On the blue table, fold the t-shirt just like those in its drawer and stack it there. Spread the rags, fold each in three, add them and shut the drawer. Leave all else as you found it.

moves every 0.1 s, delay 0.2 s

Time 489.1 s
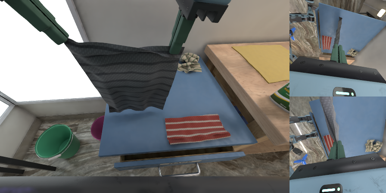C551 R523536308489599510492489599002e600509289 L468527303533594513491489599001e387514274 E500552

R500501488 L499501487
R500503494 L500503494
R500510500501500500500 L500511500501500500500
R499518506502500500500 L499518506e495508498
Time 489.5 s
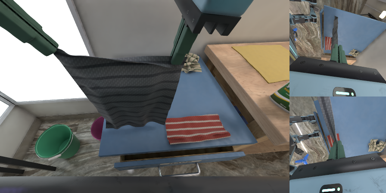C551 R523536302489599510492489599002e601508288 L468527297533594513491489599001e386514272 E500552

R499523511503499500500e504509502 L498522510502500500500e494509497
R499522513503499500500 L498522514503500500500
R499518517503500500500 L499519518503500500500
R498515521503500501500 L498516522503500500500
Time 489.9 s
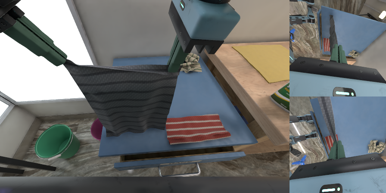C551 R523545305489598513491486599002e602511289 L467535300533593516491486599001e383518271 E500552

R498514525503500501500 L498514527503500500500
R498514527504500500500 L497515529504500501500
R498515527504500500500 L497516530504500501500
R498516526504500500500 L497517529504500500500e500508503
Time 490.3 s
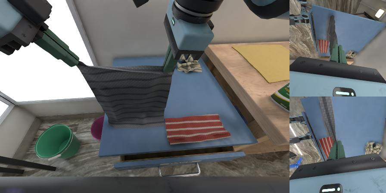C551 R522551315488598518491481598002e602516291 L466542311532592520492482598001e384523273 E500552

R498518527504500501500 L498519529504500500500
R497520527504500501500 L497521528504500500500
R498522527504500500500 L498523529504500500500
R498522528504500500500 L497524529504499500500
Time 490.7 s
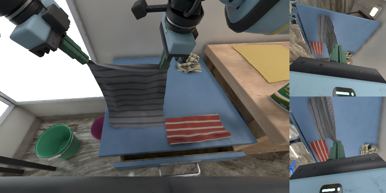C551 R521559327488597523491476597002e600521294 L465550324532591525492476597001e384527275 E500552

R498523528504500500500 L497524529504499501500
R498523527505500501500 L498525529504500501500
R498523526505500501500e496510503 L498525528504500500500e503509504
R498523526504501500500 L497525528505500500500
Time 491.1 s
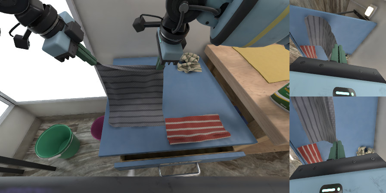C551 R520569339487595528491470595002e598527296 L464561336531590530492471595001e386533278 E500552

R497522526504500500500 L497524527505500500500
R498522525504500501500 L497525527504500500500
R499522525504500501500 L498525527504499501500
R498522524504500500500 L498525526504499501500
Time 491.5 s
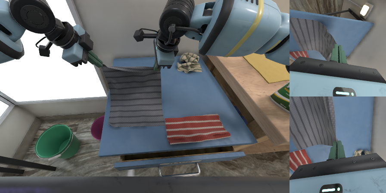C551 R519578348487594533491466594002e596530297 L463570347532588535493466594001e387536280 E500552

R498523524504500500500 L498525525504500500500
R498523524504500500500 L497525526504500500500
R498522523504500501500 L497525525503500500500
R498521522504500501500 L498524524503500500500e508509506
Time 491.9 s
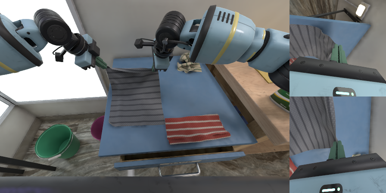C551 R518588360487591538492460591002e591538299 L462582360531586540493460592001e391543283 E500552

R499520521504500500500 L498523523504499500500
R499519520503500500500 L498521521504499501500
R498518518503500500500 L498521519503500501500
R499517517 L498519519503500500500
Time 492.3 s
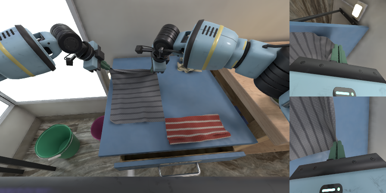C551 R517596368486589542492456590002e588542300 L462591368531585543492457590001e394546286 E500552

R499516517502500500500 L498519518
R499516516502500501500 L498518517502500500500
R499515515502500501500 L498517516502500500500
R499514515502500500500 L498516516502500500500
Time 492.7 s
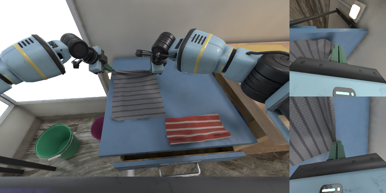C551 R517603376486588545492454588002e583547301 L461600376530584546493454589001e399551288 E500552

R499513514502500500500 L499515515502499501500
R499513512502500500500 L499515513502499501500
R500510509502501500500 L499512510502500500500
R500506507 L498507507
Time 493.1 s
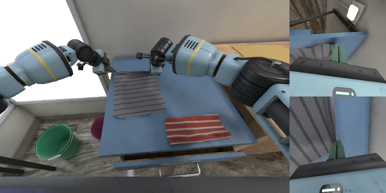C551 R516610382485587547492452587002e577552301 L460607384530582548493452587001e405556291 E500552

R500503503501500500500 L499503503501500500500
L500501501
hold
hold
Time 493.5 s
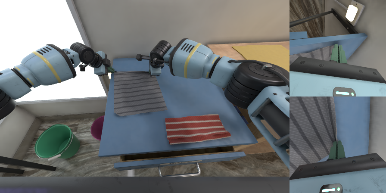C551 R516612384486586549492450586002e575553301 L460609386530582549493451587001e406557292 E500552

R499496505499498500500 L500494500499497501500
R498491509498496499500 L500486499499495502500e500487502
R498486509498495498500 L501479497498493502500
R498484506498494499500 L500477494497492502500
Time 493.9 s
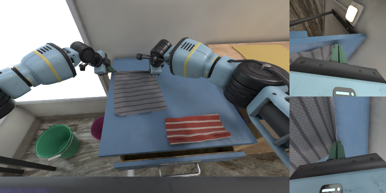C551 R516611386485587547491451587002e574553301 L460608386528582549491451587001e406557292 E500552

R500485500498496499500 L502477490497495501500
R501485494498498499500 L503478486497498500500
R502486488498500499500 L504480482
R503487484498500500500 L504483479498500500500
